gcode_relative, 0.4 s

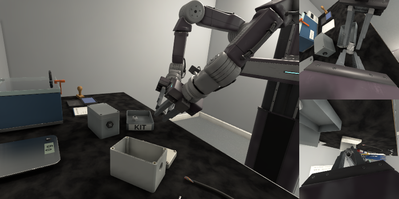R 537 -138 968, 66 60 -45, -75 58 -32, 34. L 564 -111 954, 15 -69 -70, -74 39 -55, 25. Camera 907 354 1176, -51 -82 -28, -86 51 6

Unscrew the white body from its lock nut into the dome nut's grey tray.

T1 G91 G1 X0.4 Y-0.1 Z0.1 A30.2 B35.8 C-14.6 S33.8
T2 G91 G1 X0.0 Y0.0 Z0.0 A0.0 B0.0 C0.0 S0.4
